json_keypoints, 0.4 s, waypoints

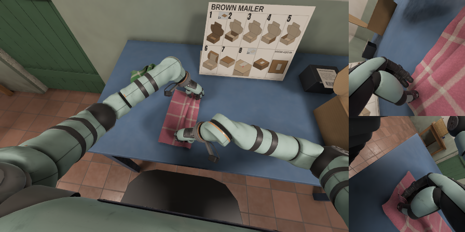R 317 9 20, 14 -2 -99, 7 100 -1, 6, tips 13 32 103, 17 50 104, 3 51 105. L 532 -10 21, 21 -2 -98, 7 100 0, 16, tips 13 -25 104, 18 -54 105, 3 -54 105. Base. Head 9 54. Camera 122 11 562, 48 9 -87, 15 -99 -2
{"right": {"points": [300.1, 11.3, 138.4, 316.2, -3.7, 19.7, 317.9, 22.2, 19.5], "thumb": [13.3, 32.3, 102.7], "index": [17.3, 50.4, 104.2], "middle": [3.3, 51.4, 104.7]}, "left": {"points": [507.0, -7.7, 138.5, 532.9, 8.6, 21.1, 530.4, -27.8, 21.1], "thumb": [12.5, -24.7, 104.3], "index": [18.0, -53.9, 105.3], "middle": [3.4, -53.7, 105.2]}, "base": [0.0, 0.0, 0.000], "head": [0.149, 0.948]}

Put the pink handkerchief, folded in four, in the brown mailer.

{"right": {"points": [293.6, -40.8, 141.6, 309.3, -60.2, 22.9, 311.7, -25.0, 22.7], "thumb": [12.8, 25.1, 104.7], "index": [17.8, 53.1, 105.9], "middle": [3.3, 53.9, 105.9]}, "left": {"points": [504.2, -45.6, 141.8, 530.2, -29.0, 24.4, 527.7, -66.0, 24.4], "thumb": [12.4, -24.6, 104.3], "index": [17.9, -54.6, 105.0], "middle": [3.4, -54.1, 105.7]}}
